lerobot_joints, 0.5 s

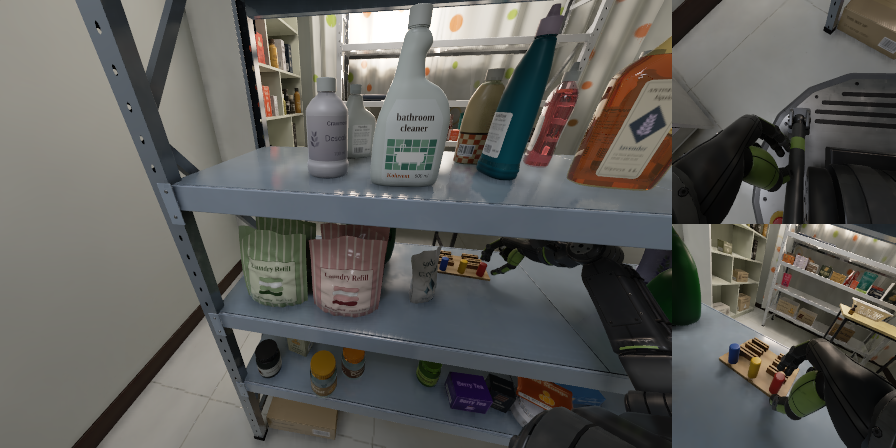R joints -24 59 62 77 80 -66 -8, 342 -704 861, 36 19 -91, 84 -50 23, 35, tips 15 22 125, 24 72 125, 7 72 125, -10 40 66, -21 39 59. L joints -35 8 -7 72 17 -25 35, 61 180 320, -30 -48 -82, -74 -43 52, 17, tips 15 -30 124, 23 -62 125, 6 -63 125, -10 -41 66, -21 -39 60. Torso joints 290. Base. Head -29 29. Camera 97 -46 1286, 77 -42 -48, -48 -88 0
{"right_j1.pos": -24.0, "right_j2.pos": 59.3, "right_j3.pos": 61.8, "right_j4.pos": 77.2, "right_j5.pos": 80.3, "right_j6.pos": -66.2, "right_j7.pos": -8.0, "right_grip.pos": 37, "right_thumb_x.pos": 14.8, "right_thumb_y.pos": 21.7, "right_thumb_z.pos": 124.6, "right_index_x.pos": 23.7, "right_index_y.pos": 71.8, "right_index_z.pos": 125.1, "right_middle_x.pos": 6.6, "right_middle_y.pos": 72.2, "right_middle_z.pos": 125.1, "right_ring_x.pos": -9.9, "right_ring_y.pos": 39.9, "right_ring_z.pos": 65.9, "right_little_x.pos": -21.4, "right_little_y.pos": 39.0, "right_little_z.pos": 59.4, "left_j1.pos": -34.8, "left_j2.pos": 7.8, "left_j3.pos": -7.3, "left_j4.pos": 72.1, "left_j5.pos": 16.9, "left_j6.pos": -24.8, "left_j7.pos": 35.0, "left_grip.pos": 18, "left_thumb_x.pos": 15.0, "left_thumb_y.pos": -30.4, "left_thumb_z.pos": 124.1, "left_index_x.pos": 23.4, "left_index_y.pos": -62.4, "left_index_z.pos": 125.5, "left_middle_x.pos": 5.8, "left_middle_y.pos": -63.1, "left_middle_z.pos": 125.2, "left_ring_x.pos": -9.7, "left_ring_y.pos": -40.7, "left_ring_z.pos": 66.2, "left_little_x.pos": -21.0, "left_little_y.pos": -38.7, "left_little_z.pos": 59.9, "t1.pos": 289.8, "forward.pos": 0.0, "left.pos": 0.0, "turn_left.pos": 0.0, "pan.pos": -28.6, "tilt.pos": 28.5}

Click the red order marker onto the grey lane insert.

{"right_j1.pos": -22.1, "right_j2.pos": 64.1, "right_j3.pos": 56.1, "right_j4.pos": 71.5, "right_j5.pos": 82.0, "right_j6.pos": -67.0, "right_j7.pos": -7.1, "right_grip.pos": 37, "right_thumb_x.pos": 14.9, "right_thumb_y.pos": 21.5, "right_thumb_z.pos": 124.6, "right_index_x.pos": 23.7, "right_index_y.pos": 71.9, "right_index_z.pos": 125.1, "right_middle_x.pos": 6.6, "right_middle_y.pos": 72.3, "right_middle_z.pos": 125.1, "right_ring_x.pos": -9.9, "right_ring_y.pos": 39.8, "right_ring_z.pos": 65.8, "right_little_x.pos": -21.0, "right_little_y.pos": 39.1, "right_little_z.pos": 59.0, "left_j1.pos": -34.8, "left_j2.pos": 7.8, "left_j3.pos": -7.3, "left_j4.pos": 72.1, "left_j5.pos": 16.9, "left_j6.pos": -24.9, "left_j7.pos": 35.0, "left_grip.pos": 18, "left_thumb_x.pos": 15.0, "left_thumb_y.pos": -30.5, "left_thumb_z.pos": 124.1, "left_index_x.pos": 23.4, "left_index_y.pos": -63.0, "left_index_z.pos": 125.5, "left_middle_x.pos": 5.8, "left_middle_y.pos": -63.5, "left_middle_z.pos": 125.3, "left_ring_x.pos": -9.7, "left_ring_y.pos": -40.7, "left_ring_z.pos": 65.8, "left_little_x.pos": -20.8, "left_little_y.pos": -38.6, "left_little_z.pos": 59.9, "t1.pos": 289.8, "forward.pos": 0.1, "left.pos": 0.2, "turn_left.pos": 0.0, "pan.pos": -28.6, "tilt.pos": 28.5}
